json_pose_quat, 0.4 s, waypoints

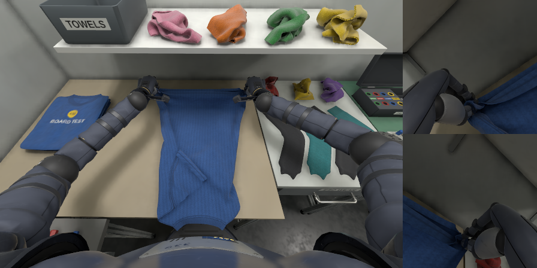R 743 -225 98, 56 -1 -83, 83 -1 56, 0, tips 15 39 124, 21 50 126, 3 45 125, -13 47 121, -28 49 110. L 748 221 99, 57 0 -82, -82 1 -57, 0, tips 15 -41 124, 21 -51 126, 2 -48 126, -12 -47 122, -28 -88 109. Base. Head 0 54. Camera 123 0 595, 58 0 -81, 0 -100 0
{"right": {"position": [0.743, -0.225, 0.098], "rotation": [0.210, 0.681, 0.670, 0.208], "gripper": 0.000, "thumb": [0.015, 0.039, 0.124], "index": [0.021, 0.050, 0.126], "middle": [0.003, 0.045, 0.125], "ring": [-0.013, 0.047, 0.121], "little": [-0.028, 0.049, 0.110]}, "left": {"position": [0.748, 0.221, 0.099], "rotation": [0.211, -0.672, 0.679, -0.209], "gripper": 0.000, "thumb": [0.015, -0.041, 0.124], "index": [0.021, -0.051, 0.126], "middle": [0.002, -0.048, 0.126], "ring": [-0.012, -0.047, 0.122], "little": [-0.028, -0.088, 0.109]}, "base": [0.000, 0.000, 0.000], "head": [-0.001, 0.950]}

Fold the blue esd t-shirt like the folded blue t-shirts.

{"right": {"position": [0.687, -0.228, 0.150], "rotation": [0.210, 0.680, 0.671, 0.207], "thumb": [0.020, 0.075, 0.106], "index": [0.019, 0.030, 0.116], "middle": [0.006, 0.036, 0.120], "little": [-0.027, 0.049, 0.110]}, "left": {"position": [0.693, 0.218, 0.148], "rotation": [0.210, -0.671, 0.680, -0.207], "thumb": [0.019, -0.074, 0.106], "index": [0.019, -0.031, 0.116], "middle": [0.005, -0.037, 0.120], "ring": [-0.012, -0.048, 0.122], "little": [-0.027, -0.089, 0.109]}}
